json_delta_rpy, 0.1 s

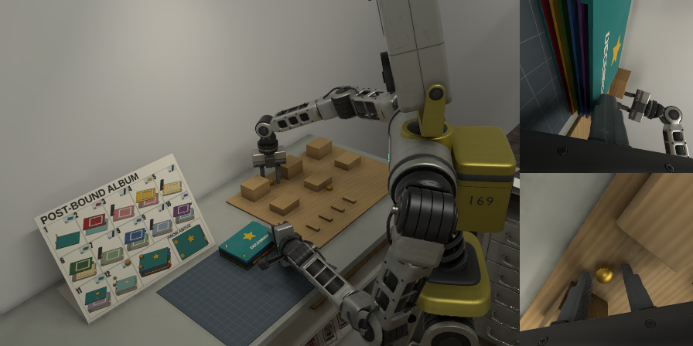R 493 -489 22, 0 0 -100, -95 -31 0, 38. L 425 -166 47, 55 -79 -28, 16 -23 96, 0. Base. Camera 134 1005 973, 22 -83 -51, -97 -21 -8

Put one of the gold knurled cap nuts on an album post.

{"right": {"position": {"x": 0.4, "y": -0.1, "z": -0.3}}}
